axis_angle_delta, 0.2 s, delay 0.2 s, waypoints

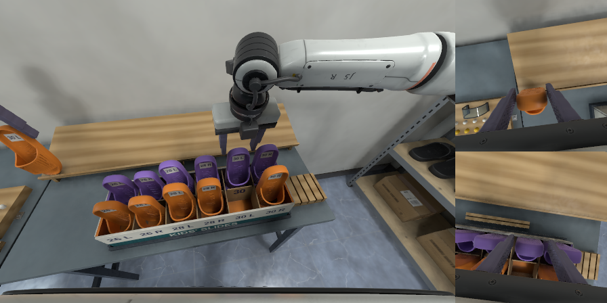R 458 -30 201, 25 4 -97, 18 -98 1, 73. L 493 606 215, 17 3 -98, 17 -98 0, 63. Base. Head 0 50. Camera 147 0 553, 64 0 -77, 0 -100 0

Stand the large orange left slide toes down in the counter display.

right position: 6.0 -10.0 4.0; rotation: -0.35 0.87 -0.36 0.1
left position: -1.0 -2.0 11.0; rotation: 0.03 -0.96 -0.29 1.4; gripper: 6.2
base: 0.0 0.0 0.0
head: 0.8 0.3
